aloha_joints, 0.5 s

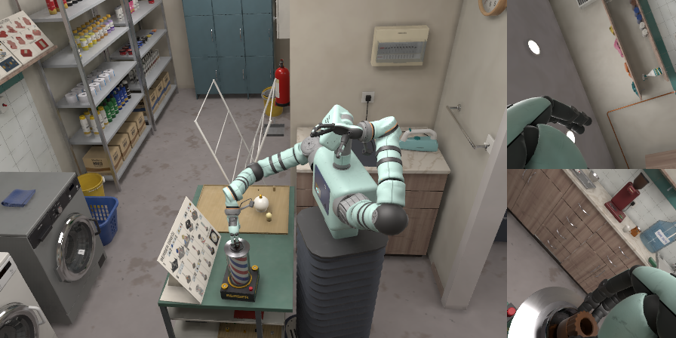R joints 58 27 -47 96 94 -86 17, 438 33 1153, 0 0 -100, 26 97 0, 20, tips 13 22 104, 20 54 105, 5 55 105. L joints 159 92 -54 125 138 -133 52, 155 258 1711, 81 54 -21, -58 69 -44, 81, tips 13 10 103, 18 -89 104, 3 -90 105. Torso joints 443. Base. Camera 511 1226 2340, -11 -81 -57, -98 18 -6
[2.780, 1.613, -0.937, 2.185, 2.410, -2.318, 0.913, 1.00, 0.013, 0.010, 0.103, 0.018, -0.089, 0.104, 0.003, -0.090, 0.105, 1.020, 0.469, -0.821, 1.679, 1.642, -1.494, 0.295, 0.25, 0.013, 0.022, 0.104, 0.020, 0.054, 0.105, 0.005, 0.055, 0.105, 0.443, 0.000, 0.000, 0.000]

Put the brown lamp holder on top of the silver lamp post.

[2.779, 1.613, -0.936, 2.185, 2.408, -2.316, 0.912, 1.00, 0.013, 0.010, 0.103, 0.018, -0.089, 0.104, 0.003, -0.090, 0.105, 1.018, 0.480, -0.842, 1.728, 1.536, -1.485, 0.483, 0.07, 0.015, 0.037, 0.100, 0.019, 0.047, 0.103, 0.005, 0.048, 0.102, 0.443, 0.000, 0.000, 0.000]
